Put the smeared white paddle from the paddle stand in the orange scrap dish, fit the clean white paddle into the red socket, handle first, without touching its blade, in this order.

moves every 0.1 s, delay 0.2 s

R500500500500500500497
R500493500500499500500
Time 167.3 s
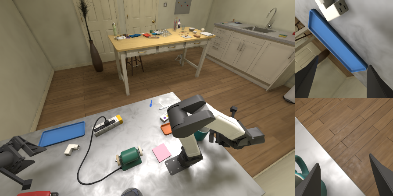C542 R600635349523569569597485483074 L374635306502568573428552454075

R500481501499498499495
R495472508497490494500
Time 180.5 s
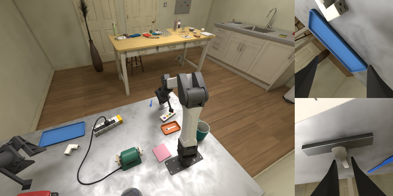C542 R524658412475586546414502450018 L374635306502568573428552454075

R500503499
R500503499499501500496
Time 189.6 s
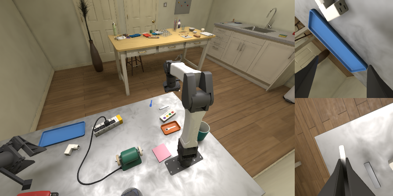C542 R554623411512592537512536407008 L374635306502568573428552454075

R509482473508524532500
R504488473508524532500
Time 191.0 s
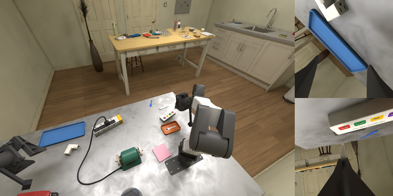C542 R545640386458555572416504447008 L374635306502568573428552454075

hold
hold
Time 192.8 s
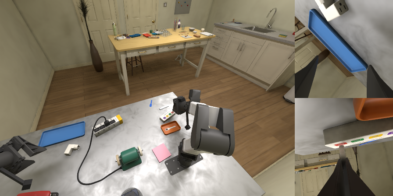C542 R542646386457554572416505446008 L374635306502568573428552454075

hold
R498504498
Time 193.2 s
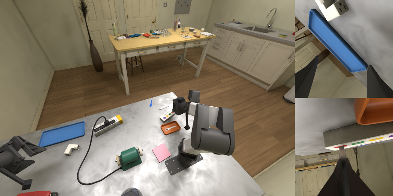C542 R542647386458554573416506447008 L374635306502568573428552454075

R499506498
R499508498
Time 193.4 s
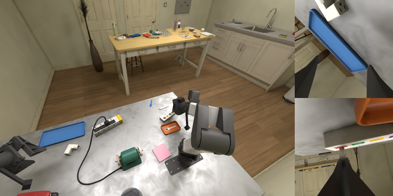C542 R542647386458554573415506447008 L374635306502568573428552454075

R498510498
R498509498
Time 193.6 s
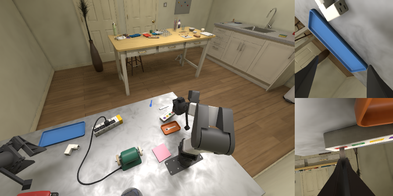C542 R542648386458554573415506447008 L374635306502568573428552454075

R499509498
R498508498
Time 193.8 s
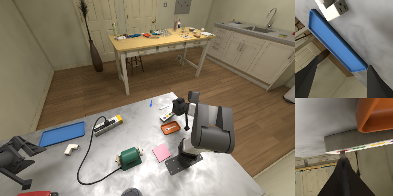C542 R542649386458554573415506447008 L374635306502568573428552454075

hold
hold
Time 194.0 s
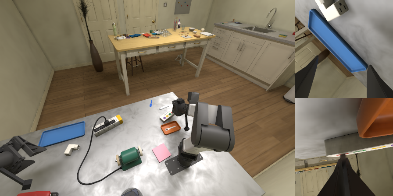C542 R542650386458554573415506447008 L374635306502568573428552454075

hold
R499503498499500501533
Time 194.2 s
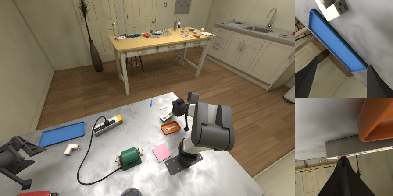C542 R542650386458554573415506447008 L374635306502568573428552454075

hold
hold
hold
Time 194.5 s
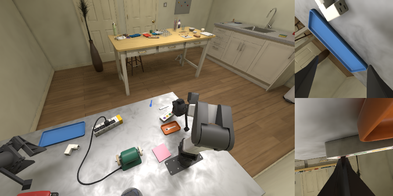C542 R543651386458554573415506447027 L374635306502568573428552454075

R498500501495500499500
R498496506489500496500
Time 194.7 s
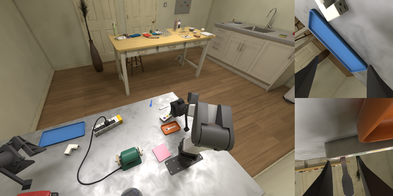C542 R542651386458554573415506447041 L374635306502568573428552454075

R500486507483500491500
R505474500480500487500
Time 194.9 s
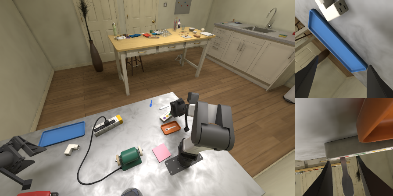C542 R542651386459560569415504447041 L374635306502568573428552454075

R509467487481499487500
R513469474485498490500
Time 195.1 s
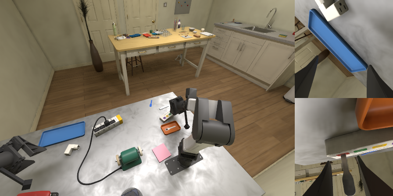C542 R543646387465572560416504447041 L374635306502568573428552454075

R514476468490498494500
R512481470495498497500
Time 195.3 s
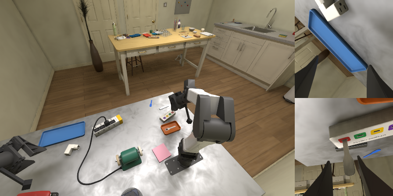C542 R546639383470580552416505446041 L374635306502568573428552454075

R510486479
hold
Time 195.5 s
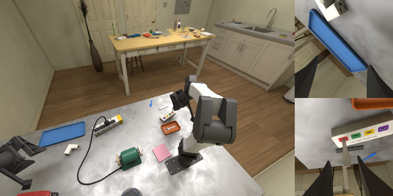C542 R548636377472583548417504444041 L374635306502568573428552454075

R501496498
R500497500501500500500
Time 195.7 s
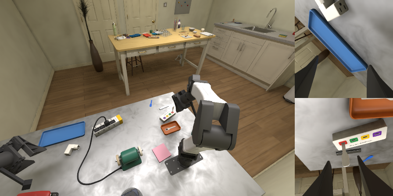C542 R549635374472583548417504444041 L374635306502568573428552454075

hold
hold
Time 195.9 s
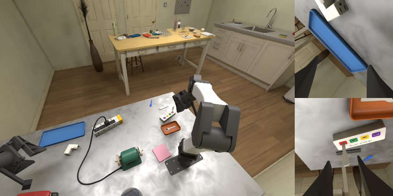C542 R549635374472583548417504444041 L374635306502568573428552454075

hold
hold
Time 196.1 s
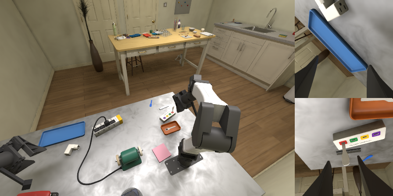C542 R549634374472583548417504444041 L374635306502568573428552454075

hold
hold
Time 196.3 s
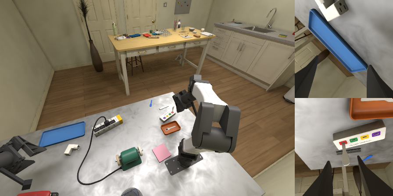C542 R549634374472583548417504444041 L374635306502568573428552454075

hold
hold
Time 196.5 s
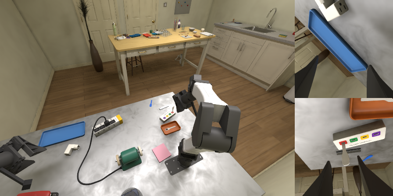C542 R549634374472583548417504444041 L374635306502568573428552454075

done
